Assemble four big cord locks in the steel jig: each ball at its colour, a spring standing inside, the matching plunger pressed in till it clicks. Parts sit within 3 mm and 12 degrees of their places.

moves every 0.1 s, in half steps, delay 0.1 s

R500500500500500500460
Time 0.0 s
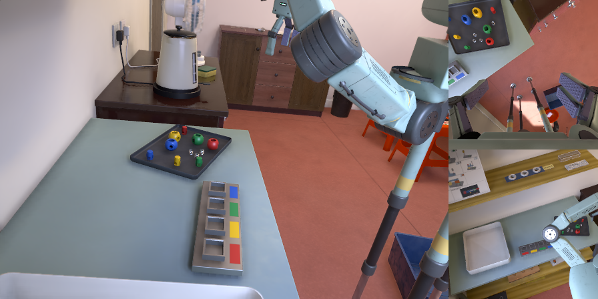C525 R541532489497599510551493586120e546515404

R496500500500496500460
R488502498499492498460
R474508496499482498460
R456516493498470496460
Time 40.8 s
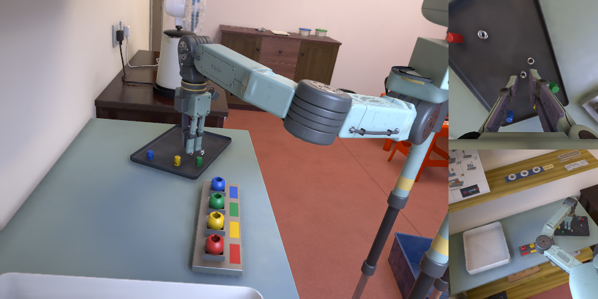C525 R487595460500600500570500429022e545541391

R500506500498500501488
R500504500
R500502500500500500500
hold
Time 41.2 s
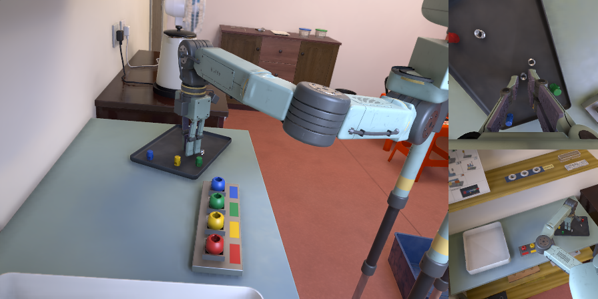C525 R487597460500600499570499429015e545542391

hold
R502486499
R502470495500500500497
R503450481500496500500
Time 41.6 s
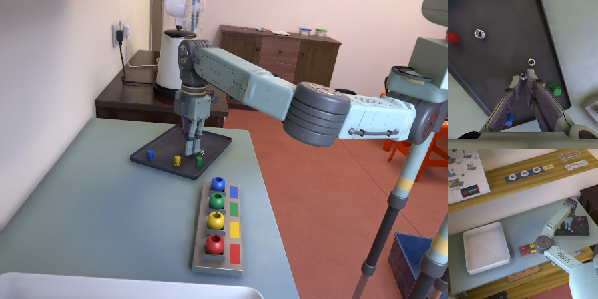C525 R487596460500600500570500429012e545541391

R507440465500490500500
R514450440500484500500
R521472415500480500500
R523488399500476500500
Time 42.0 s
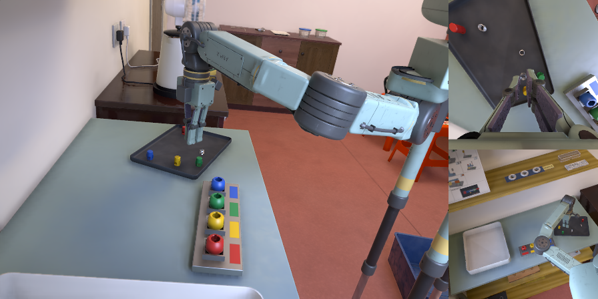C525 R489585452500600500575500434011e550536387

R525496390500472500500
R527500389499472498500
R527500389499472498500
R525500390499472498500
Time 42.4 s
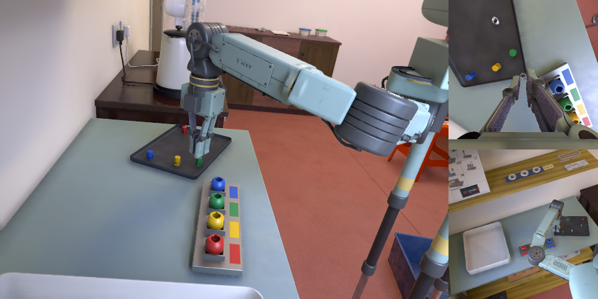C525 R495584427500600500587500451011e568536371

R524500388500472500500
R525500390500472500500
R527500389500472500500
R526500391497474499500
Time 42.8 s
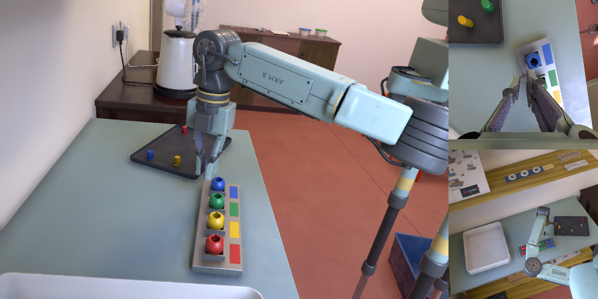C525 R500584406500600500595500468011e580537364

R523500399497476499500
R520504418500478500500
R514508440500484500500
R507510465
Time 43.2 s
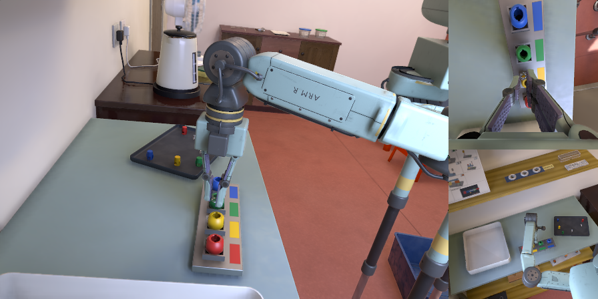C525 R506584385500600500599500486011e592537360

R503508486497496499500
R501504497
R500500500500500500500
hold
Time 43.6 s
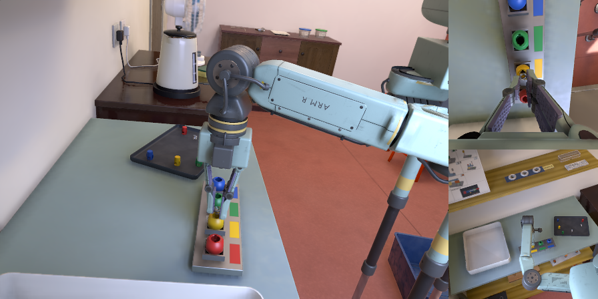C525 R507586380500600500600500491011e594538359

hold
R500504500
R500508500
R499514498
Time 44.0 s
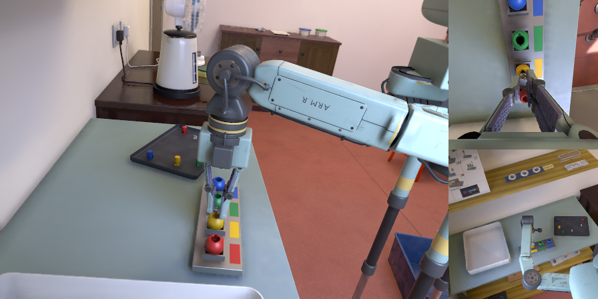C525 R507586380500600500600500490011e594538359

R500514500
R500510500
R500506500500500500504
hold
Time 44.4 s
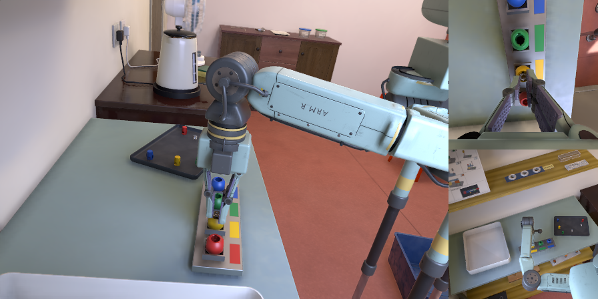C525 R507588380500600500600500490011e594540359

R500498500500500500510
R500492500
R500488500
R500492500
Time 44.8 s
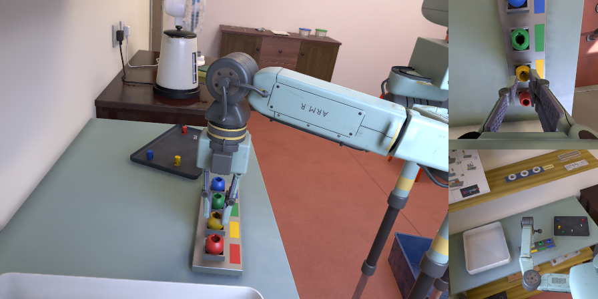C525 R507588380500600500600500490022e594539359

R500496500
hold
hold
R498496512
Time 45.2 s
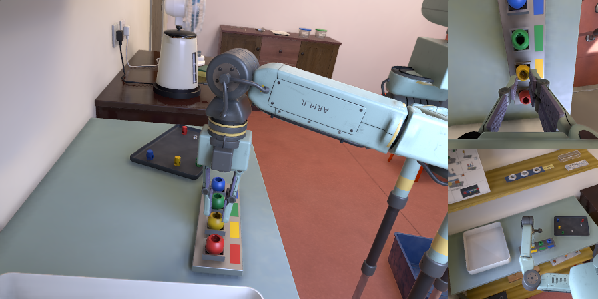C525 R507587380500600500600500490022e594539359

R496490528
R492490553
R490492578
R487496599
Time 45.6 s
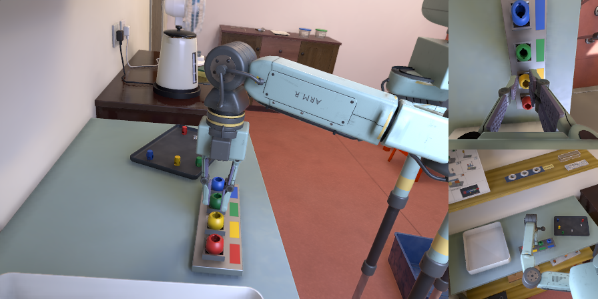C525 R506585388500600500600500490022e591538360

R486500612
R487502618
R486500621
R485500619
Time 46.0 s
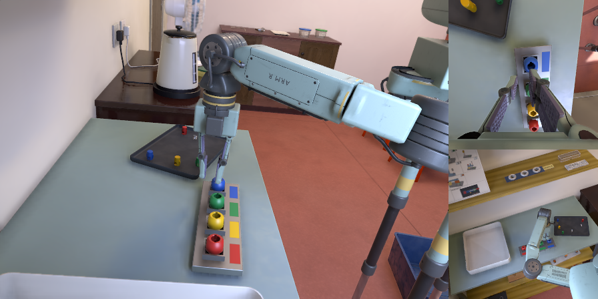C525 R503585412500600500600500490022e580535364

R485500619
R486500617
R485500619
R487504614
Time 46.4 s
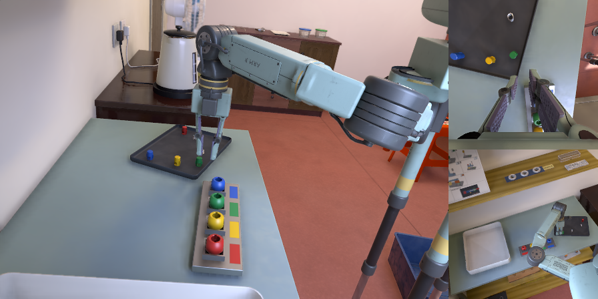C525 R499585438500600499600500490022e565533374

R487510609
R487522588
R490532565
R497530538
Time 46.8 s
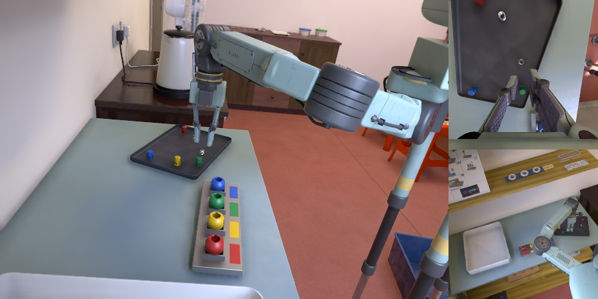C525 R496588459501600499600499490022e552532386

R498520516
R499510503
hold
hold
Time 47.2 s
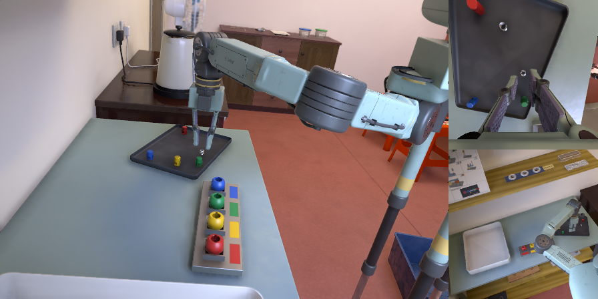C525 R496592462500600500600500490022e549534389

hold
R499510498
R501520497
R501522497e497520497
R500518500e496516500
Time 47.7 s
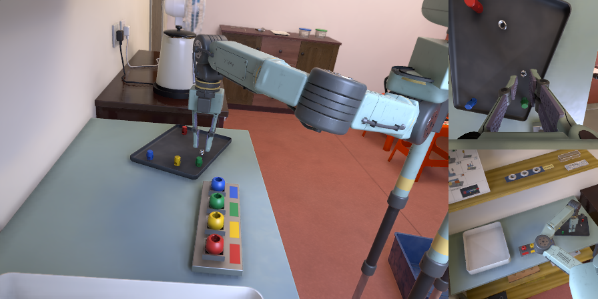C525 R496595462500600500600500490022e548536389

R500512500
R500506500500500500488
R500504500
R500504500
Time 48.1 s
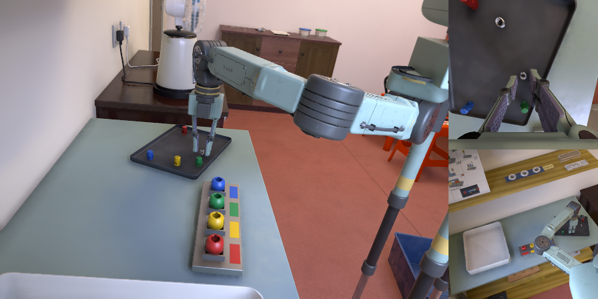C525 R496597462500600500600500490021e548537388

hold
R500502500500500500497
hold
hold
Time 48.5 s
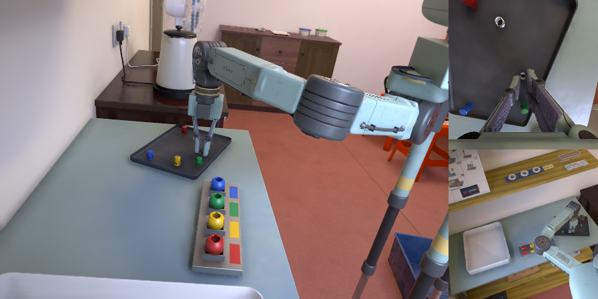C525 R496597462500600500600500490011e548537388

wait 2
R500488500
R500470496
R504448483
R505438465
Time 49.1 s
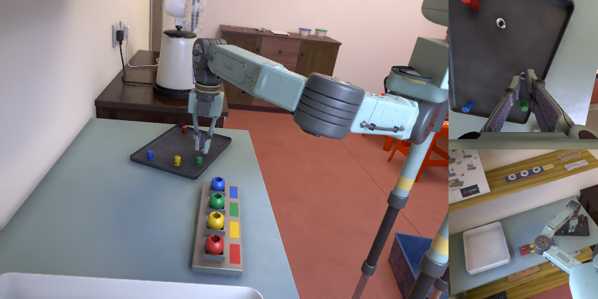C525 R496595462500600500600500490011e549536388

R509450440
R513470417
R515488402
R515498396
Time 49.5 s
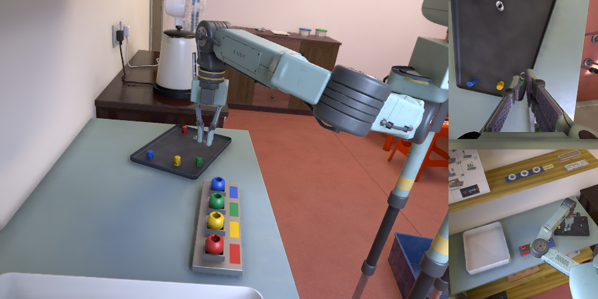C525 R498584449500600500600500490011e557532381

R516500393
R518500393
R518500393
R516502393
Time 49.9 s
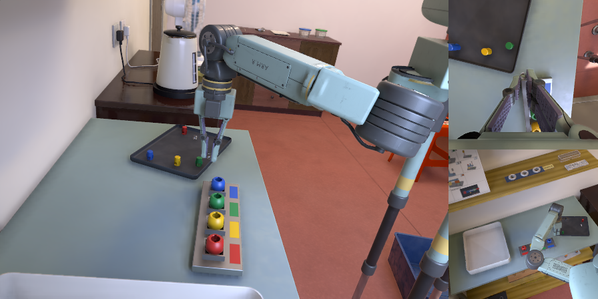C525 R502584427500600500600500490011e571534370

R517500395
R516500404
R513504418
R509508440
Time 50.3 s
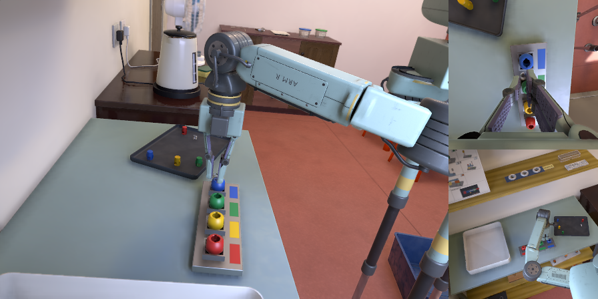C525 R506584402500600500600500490011e587537362

R504508468
R502508488
hold
R500502500
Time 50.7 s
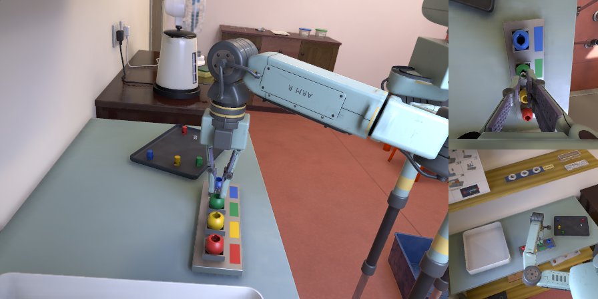C525 R507585396500600500600500490011e589538361

hold
hold
R500504500
R502508499
R502512499
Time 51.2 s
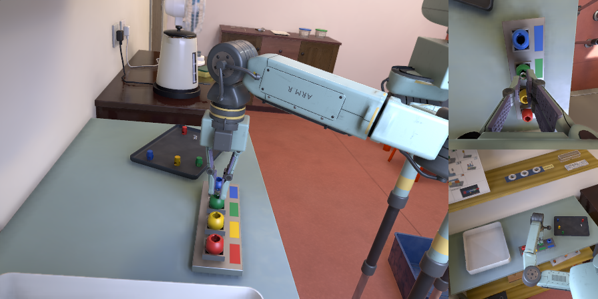C525 R507586396500600500600500490011e589538361

R500514500
R500510500
R500504500500500500504
hold
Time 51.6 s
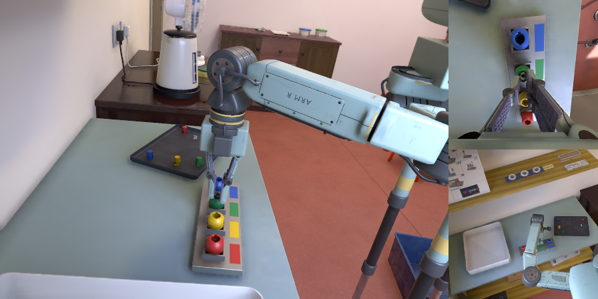C525 R507589396500600500600500490011e589539360

R500500500500500500510
R500494500
R500488500
R500490500
R500496500
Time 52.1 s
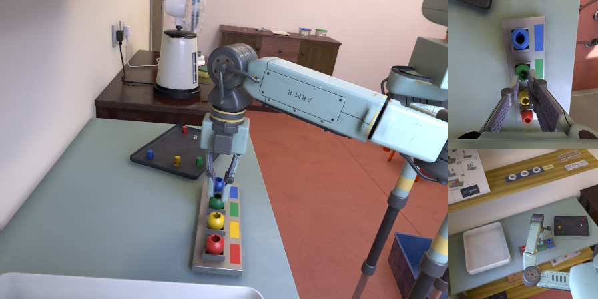C525 R507587396500600500600500490021e589538360

hold
hold
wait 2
R498496510
R495490524
